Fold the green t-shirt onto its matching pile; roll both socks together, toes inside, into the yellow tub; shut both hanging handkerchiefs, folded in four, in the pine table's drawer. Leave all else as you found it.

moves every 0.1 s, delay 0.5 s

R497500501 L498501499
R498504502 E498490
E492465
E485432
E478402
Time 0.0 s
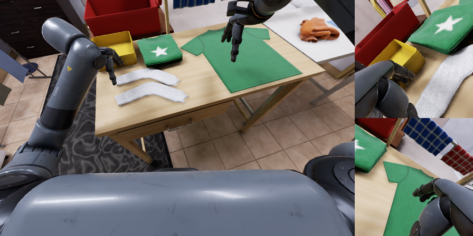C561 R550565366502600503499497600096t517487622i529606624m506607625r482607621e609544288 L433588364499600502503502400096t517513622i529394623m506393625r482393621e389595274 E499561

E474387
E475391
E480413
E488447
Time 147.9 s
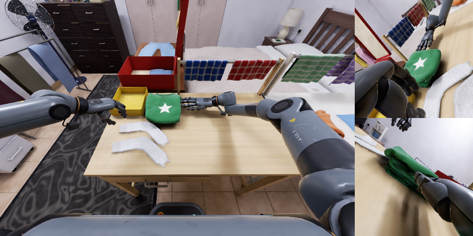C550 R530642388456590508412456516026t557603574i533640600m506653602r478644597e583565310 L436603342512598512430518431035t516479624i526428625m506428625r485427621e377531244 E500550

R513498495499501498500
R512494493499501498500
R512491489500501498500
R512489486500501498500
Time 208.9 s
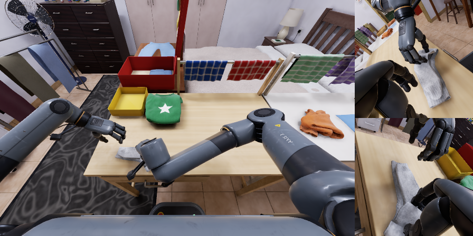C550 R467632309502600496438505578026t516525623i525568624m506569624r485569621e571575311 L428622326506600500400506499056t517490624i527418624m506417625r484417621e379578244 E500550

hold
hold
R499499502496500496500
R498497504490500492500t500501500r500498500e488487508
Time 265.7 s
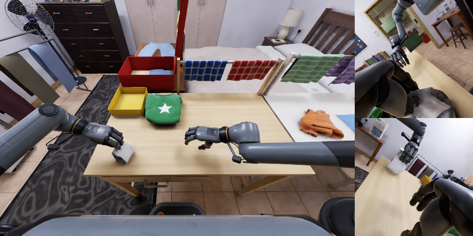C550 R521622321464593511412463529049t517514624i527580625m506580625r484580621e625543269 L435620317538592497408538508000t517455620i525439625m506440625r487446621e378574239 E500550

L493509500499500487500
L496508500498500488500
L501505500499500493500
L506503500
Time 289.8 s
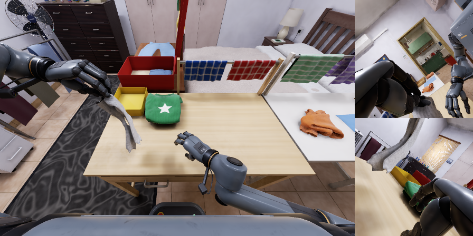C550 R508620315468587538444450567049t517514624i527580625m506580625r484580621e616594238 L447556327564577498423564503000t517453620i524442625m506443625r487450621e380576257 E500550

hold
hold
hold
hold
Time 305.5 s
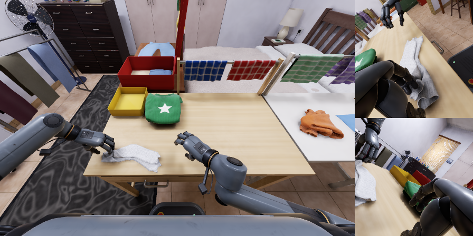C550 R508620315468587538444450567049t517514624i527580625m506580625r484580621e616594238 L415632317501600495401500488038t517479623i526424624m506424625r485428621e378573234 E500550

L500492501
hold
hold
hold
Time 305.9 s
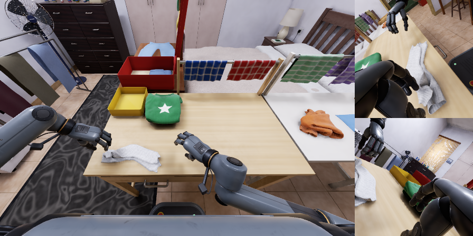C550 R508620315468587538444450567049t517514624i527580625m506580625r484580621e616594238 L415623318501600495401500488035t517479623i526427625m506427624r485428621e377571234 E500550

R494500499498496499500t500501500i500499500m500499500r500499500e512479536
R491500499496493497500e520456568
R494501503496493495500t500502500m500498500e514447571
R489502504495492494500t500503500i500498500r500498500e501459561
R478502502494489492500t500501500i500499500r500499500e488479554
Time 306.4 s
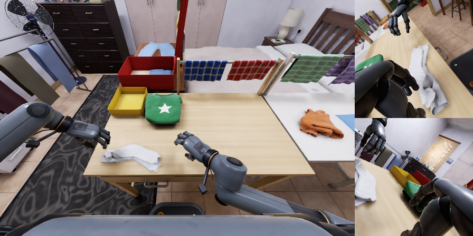C550 R508620315468587538444450567049t517514624i527580625m506580625r484580621e616594238 L415621318501600495401500488035t517479623i526427625m506428624r485428621e376570234 E500550

R468503500493488492500t500503500i500498500m500498500r500497500e477494552
R462504499493487492500t501509499i500495499m500496499r500497500e470497552
R460505499493487492500t500502500i500497500m500498500e464495552
R460506499493487492500t500506499i500496499m500497499r500497500e460491549
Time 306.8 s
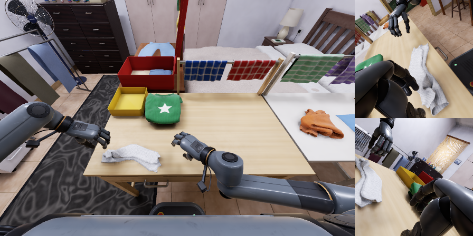C550 R505620314469590532437455564047t517515624i526579625m506579625r485580621e622579260 L415621318501600495401500488035t517479623i526427625m506428624r485428621e376570234 E500550

R462506499493487492500t500498500i500500501m500499500r500498499e459487543
R466506499493488492500t500499500i500499500r500498499e460483537
R474507500494488492500t500501500e466479530
R482507501494488493500t500499500e470475524
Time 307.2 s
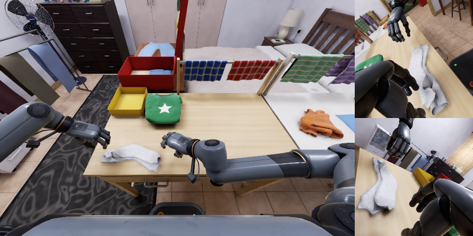C550 R493622314475595518423469555040t517519624i526576625m506576625r485577621e613575283 L415621318501600495401500488035t517479623i526427625m506428624r485428621e376570234 E500550

R490508501495492495500t500502500i500498500m500499500r500499500
R497510500497497497500t500499500i500500501r500500501
R500512499t500503500i500499500r500499500
R500514499500500499500t500499500
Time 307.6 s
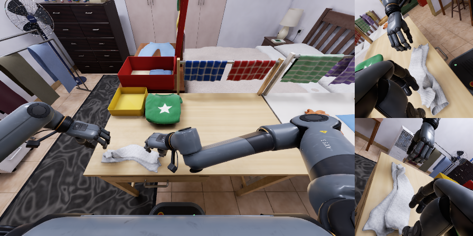C550 R476625313485599504410485542036t517521623i526574625m506574624r485574621e595569303 L415621318501600495401500488035t517479623i526427625m506428624r485428621e376570234 E500550

R499513500t500501500i500498499
R499510500500500499500t500499500i500499500r500499500
R499505500t500501500r500496500
R499501501t501514497i499493499m500496499r500495500
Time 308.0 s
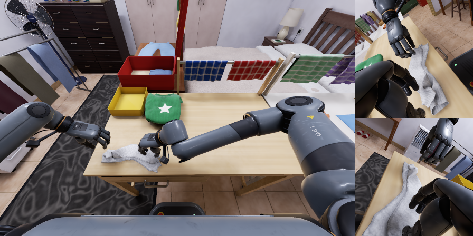C550 R471629313494600496405495531034t517522623i526572625m506573624r485573621e586562310 L415621318501600495401500488035t517479623i526427625m506428624r485428621e377570234 E500550

R498501501500500501500t502527492i499486496m500492498
R497501501t503532488i499482494m500490497r500497500
R497500501500500501500t502523491i499486496m500491498r500496500
R498500501i499488497m500493499r500495500
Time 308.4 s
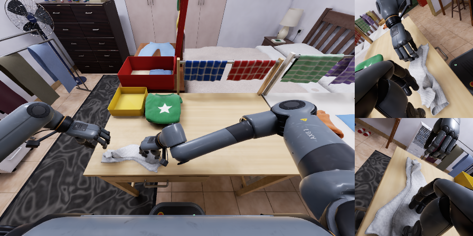C550 R471635313495600495405497531033t517522623i526571624m506573624r485572621e584566310 L415621318501600495401500488035t517479623i526427625m506428624r485428621e376570234 E500550

R498500500501500501500t502514494i499487496m500494499r500495500
R497500500t503516493i499485495m500493498r500495500
R497500501500500501500t503517492i499484494m500492498r500496500
R498500501t503518492r500497500
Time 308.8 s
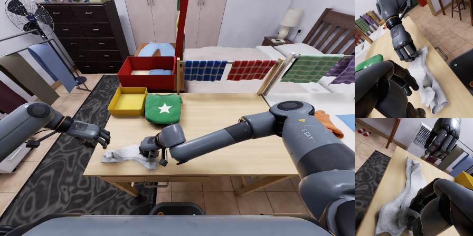C550 R470635313495600495405496531003t518543618i525560622m506565622r486567621e583566310 L415621318501600495401500488035t517479623i526427625m506428624r485428621e376570234 E500550

R498500501500500501500i499483494m500492498r500497500
R497500501t503519491m500492497
Rt503520490i498482493m500491496r500498500
Ri498481493m500491497r500498500
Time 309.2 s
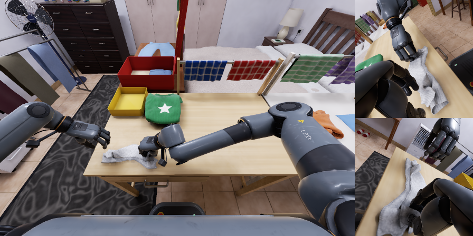C550 R469635314493600496405495531001t518544618i525560623m506562623r486561621e583567310 L415621318501600495401500488035t517479623i526427625m506428624r485428621e376570234 E500550

Rt503521490
hold
Rt503523489i498481492m500490496r500498500
Ri498480492
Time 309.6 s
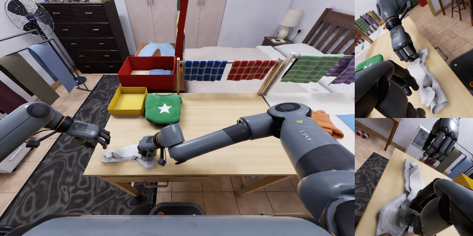C550 R468635314492600496405493531000t518544619i525560624m506561624r487557621e583568310 L415621318501600495401500488035t517479623i526427625m506428624r485428621e376570234 E500550

R500498499
R500494499
R500491498t503524488i498479491m500489495r500499500
R500489497
R500492495500502499500
R501496494500506499500
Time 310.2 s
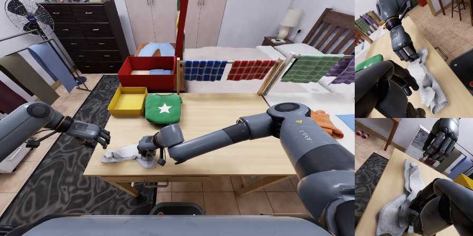C550 R468635314492600496405493531000t518544620i525560625m506560624r487554621e582568310 L415621318501600495401500488035t517479623i526427625m506428624r485428621e376570234 E500550

R502498492500507500500
R503499489500507500500
R503499488500507500500
R502499488500507500500
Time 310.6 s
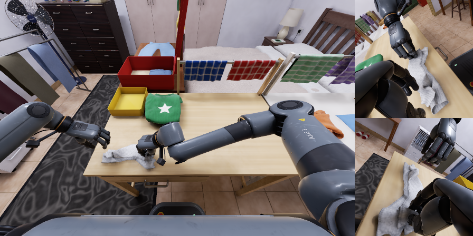C550 R468631313492600496405494531000t518544620i525560625m506560624r487553621e583566310 L415621318501600495401500488035t517479623i526427625m506428624r485428621e376570234 E500550

R502500491500508500500
R502500494500507500500
R501500496500505500500
hold
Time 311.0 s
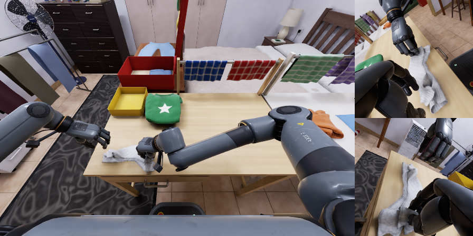C550 R469630309492600497409494541000t517544620i525560625m506560625r487553621e584570308 L415621318501600495401500488035t517479623i526427625m506428624r485428621e376570234 E500550

hold
R499495501
R498490501
R497486502e497489506
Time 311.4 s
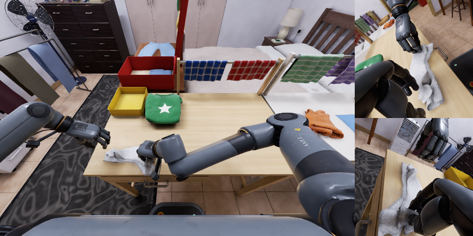C550 R470630306492600498414494551000t517544620i525560625m506560625r487553621e585575306 L415621318501600495401500488035t517479623i526427625m506428624r485428621e376570234 E500550

R496484502
R497485502
R497488501
hold
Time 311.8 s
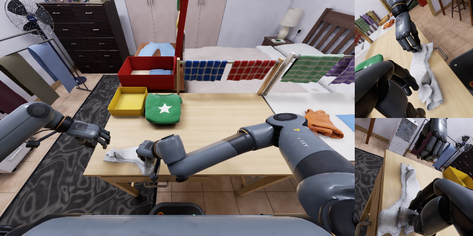C550 R469629306492600498415494552000t517544620i525560625m506560625r487553621e584575306 L415621318501600495401500488035t517479623i526427625m506428624r485428621e376570234 E500550

R500498500
hold
hold
hold
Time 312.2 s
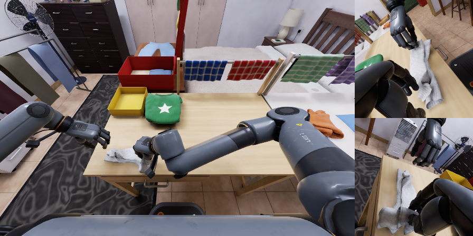C550 R468622307492600498415494552000t517544620i525560625m506560625r487553621e583571308 L415621318501600495401500488035t517479623i526427625m506428624r485428621e377570234 E500550

R501504501500499500500
R502508502500498500500
R503511503500498500500
R504512503500498500500
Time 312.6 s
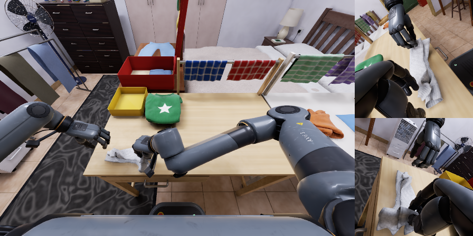C550 R468621307492600498414494552000t517544620i525560625m506560625r487553621e583570309 L415621318501600495401500488035t517479623i526427625m506428624r485428621e376570234 E500550

R504514503500498500500
R505515504500497500500
R505515504
R504514504500498500500
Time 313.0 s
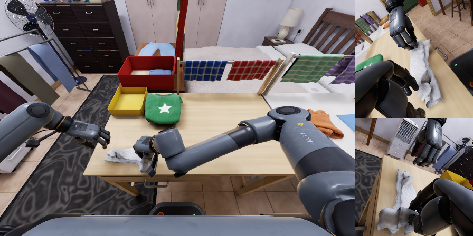C550 R468624307492600498414494550000t517544620i525560625m506560625r487553621e583571308 L415621318501600495401500488035t517479623i526427625m506428624r485428621e376570234 E500550

R503511503500498500500
R503508502500498500500
Rt503517493i499483494m500491497r500501500
R501502500500499500500t501501500i500494498m500497499r500505500
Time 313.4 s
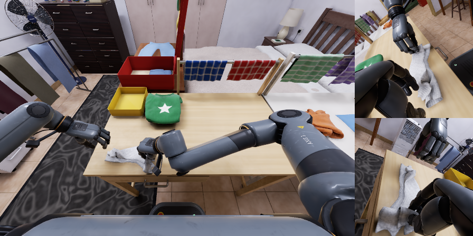C550 R470630309492600497412494547000t517544620i525560625m506560625r487553621e585572307 L415621318501600495401500488035t517479623i526427625m506428624r485428621e376570234 E500550

Rt500490503i500501500m500501500r499508500
R502500499t500490502m500501499
R503500499t500487502i501505500m500504500r499506500e501495501
R503500499499500499500t500493501i500502500m500501500r500502500e500494502
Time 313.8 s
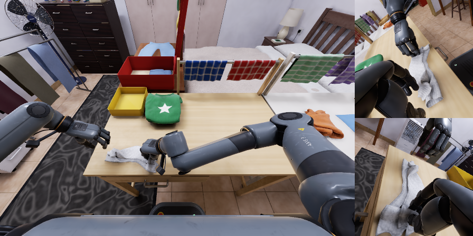C550 R472634310492600497411494544000t517544620i525559625m506560625r487553621e587574306 L415621318501600495401500488035t517479623i526427625m506428624r485428621e376570234 E500550

R502500499t500494500i500505499m500505500r500505500
R502500499500500499500t500499500i500502500m500502500r500502500
R503500499t500496500i500505500m500505500r500505500
R503500499500500499500t500498500i500503500m500503500r500503500
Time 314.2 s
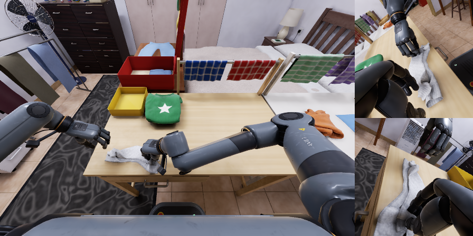C550 R472634310492600497410494544009t517535623i525560625m506561624r486561621e587574305 L415621318501600495401500488035t517479623i526427625m506428624r485428621e376570234 E500550

R503500498t500495500i500505500m500505500r500505500
R502500498499500499500t500498500i500502500m500502500r500502500
R502500498t500495500i500504500m500504500r500504500
R502500499t500498500i500502500m500502500r500502500
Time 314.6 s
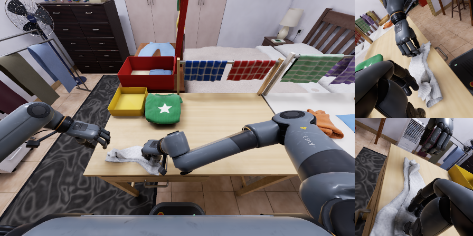C550 R473635309494600497410496544019t517529624i525565625m506565624r486565621e588572306 L415621318501600495401500488035t517479623i526427625m506428624r485428621e376570234 E500550

R503501499500500499500t500495500i500505500m500505500r500505500
R503501499t500496500
R502500499
hold
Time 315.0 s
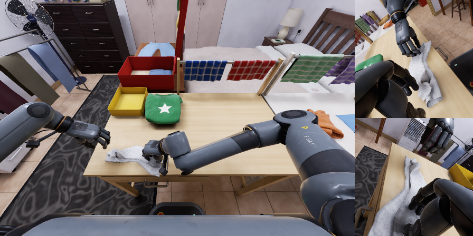C550 R474635309495600496410497544028t517525624i526569625m506569624r485569621e588572306 L415621318501600495401500488035t517479623i526427625m506428624r485428621e376570234 E500550

R500496501m500501500
R501492502
R501488503
R501486504
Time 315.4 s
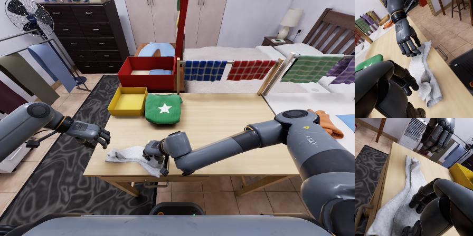C550 R476635308496600496410498544037t517520624i526574625m506574624r485574621e589571306 L415621318501600495401500488035t517479623i526427625m506428624r485428621e376570234 E500550

R501487503m500499500
R501490502
R501494502
hold
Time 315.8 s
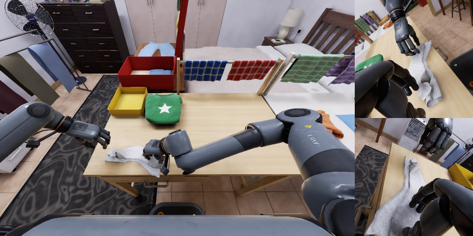C550 R476633309496600496410498544039t517519624i526575625m506575624r485575621e589570306 L415621318501600495401500488035t517479623i526427625m506428624r485428621e376570234 E500550

hold
hold
R500505501t500502500i500499500r500498500
R500509503t501510498i500495499m500498499r500495500
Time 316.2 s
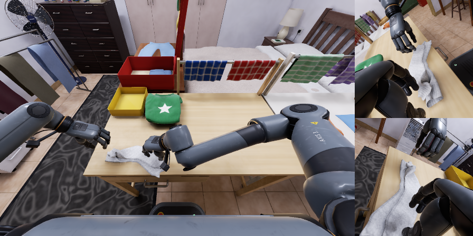C550 R476627310496600496410498544039t517519624i526575625m506574624r485575621e590566307 L415621318501600495401500488035t517479623i526427625m506428624r485428621e376570234 E500550

R500512504t500504500i500495500m500496500
R499514504t500507499i500496500m500498500r500495500
R499514504t499498501i500500501r500499500
R500511503t500502500i500496500m500496500r500496500
R499506502500500501500t500502501
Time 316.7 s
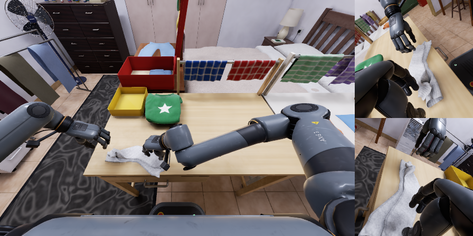C550 R477628310496600496410498544038t517519624i526575625m506574624r485574621e590566307 L415621318501600495401500488035t517479623i526427625m506428624r485428621e376570234 E500550

R498502501i499494500m500496501r500496500
R499501501t500503500m500496500r500497500
R499501501t500504500i500495500m500495500r500496500
R498501501t500503500i500498500m500497500r500496500
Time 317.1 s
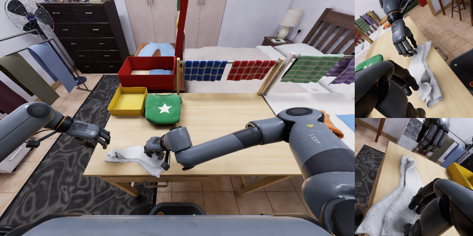C550 R476634312496600496410498544028t517526623i526570625m506571624r485569621e589570306 L415621318501600495401500488035t517479623i526427625m506428624r485428621e376570234 E500550

R498501501501500501500t501514496i499491497m500496499r500495500
R498501501t503526490i499484494m500493497r500495500
R498501501t504531486i498481493m500491496e498498502
R498500501t503523489i499485494
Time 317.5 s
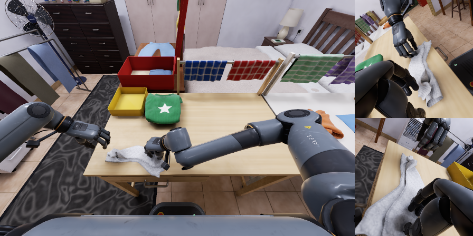C550 R476635313495600496410497544021t517528624i525565625m506566625r486565621e589571306 L415621318501600495401500488035t517479623i526427625m506428624r485428621e376570234 E500550

R498500501500500501500m500494498r500498500 L499500500
Rt504522489i499483493r500498500
R500500500501500501500t504523489m500493498r500497500
Ri499482493
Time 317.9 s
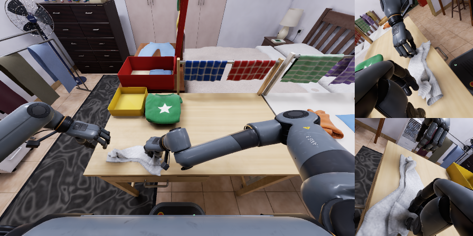C550 R475635314494600497410496544001t518541621i524557623m506560623r486559621e589572306 L415621318501600495401500488035t517479623i526427625m506428624r485428621e376570234 E500550

Rt504523488m500492497r500498500
Rt504524488i498481492r500498500
R500500500i498481492m500492497
R500496500
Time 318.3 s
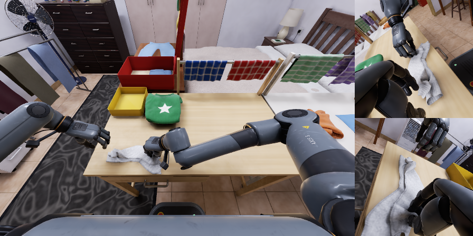C550 R474635314493600497410495544000t517543620i524557624m506558623r487556621e588571306 L415621318501600495401500488035t517479623i526427625m506428624r485428621e376570234 E500550

R499490501t504525487i498480491m500491496r500499500
R498486501
R498485501
R499486501
R499488501
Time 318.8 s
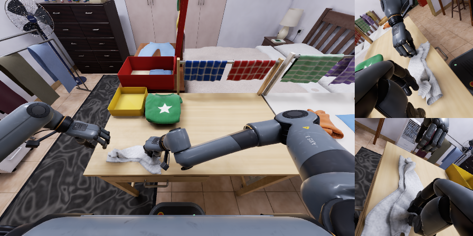C550 R474635314492600497410494544000t517543621i524557624m506558623r487553621e589571306 L415621318501600495401500488035t517479623i526427625m506428624r485428621e376570234 E500550

R499493500
R500498500
hold
hold
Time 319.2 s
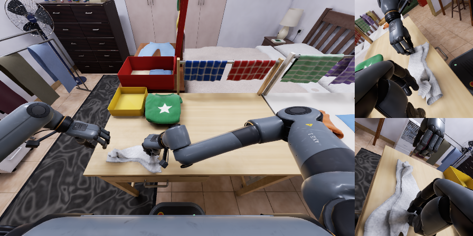C550 R473630314492600497410494544000t517543621i524557624m506557624r487552621e589568307 L415621318501600495401500488035t517479623i526427625m506428624r485428621e376570234 E500550

R500503499
R500506498
R501509498
R501510498
R501511497
